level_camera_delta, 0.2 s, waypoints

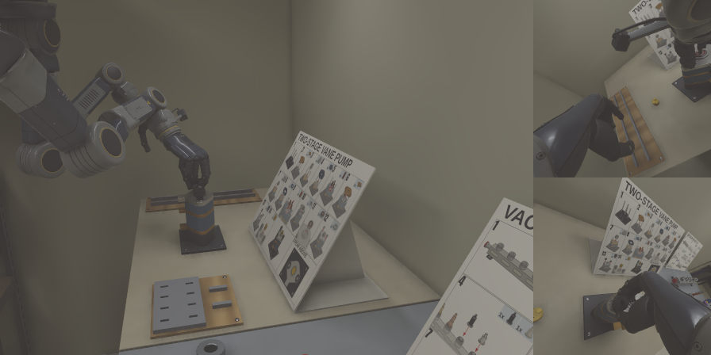R -191 320 1073, -1 100 -1, 92 0 -40, 6, tips 11 35 122, 23 60 125, 6 52 122, -10 43 56, -22 42 51. L -329 255 1263, 1 100 0, -97 1 -23, 28, tips 15 -17 124, 15 -76 125, 7 -43 74, -10 -40 66, -21 -39 60. Base. Camera 1308, -1 27 96, 100 2 0

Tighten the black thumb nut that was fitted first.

R503496503501501499494t500499500i501500500m499500500r500500500l500500500 L500500500500500500501t500500500i500500500m500499499r500500499l500500500 B500500500
